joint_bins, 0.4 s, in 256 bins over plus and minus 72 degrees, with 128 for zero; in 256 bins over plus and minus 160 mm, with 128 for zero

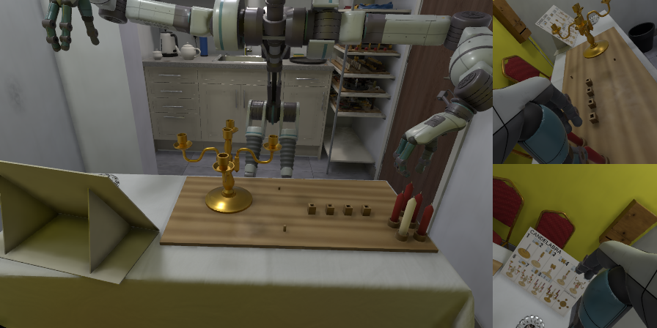R joints 32 97 14 114 89 -72 26, 605 -509 485, 0 0 -100, 100 0 0, 119, tips 21 -14 152, 30 130 154, 6 130 155. L joints 128 83 -118 103 121 -51 -60, 602 451 172, 0 0 -100, -42 91 0, 34, tips 22 -31 153, 33 -85 155, 9 -84 155. Torso joints 455. Base. Camera 1419 96 565, -88 -14 -46, -16 99 1

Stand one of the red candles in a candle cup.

128 128 128 128 128 128 128 255 128 128 128 128 128 128 128 128 128 130 127 122 126 131 130 123 72 128 128 128 128 128 128 128 128 128 128 128 128 128
